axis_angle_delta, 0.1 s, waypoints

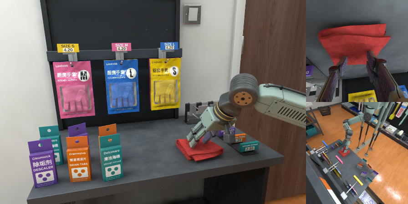R 734 33 745, 59 14 -79, -4 99 14, 45. Base. Camera 163 389 1056, 92 -31 -26, -32 -95 -2

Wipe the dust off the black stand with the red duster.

position: -0.6 0.0 1.8; rotation: 0.35 -0.85 -0.40 0.4
